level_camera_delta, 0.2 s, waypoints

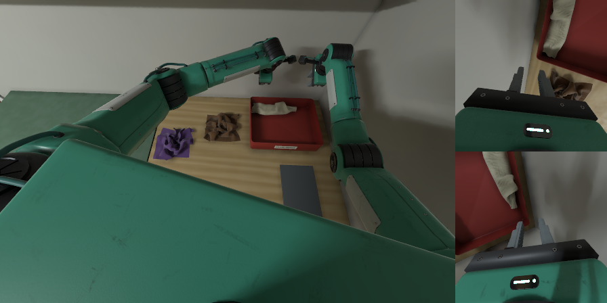R 370 564 659, 2 88 47, 5 -47 88, 30. L 153 564 671, 2 88 47, -5 47 -88, 30. Base. Head 18 62. Camera 814, 0 89 46, 100 0 0

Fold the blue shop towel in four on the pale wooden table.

R502501500 L502500500500500500500 B496503504 E499500
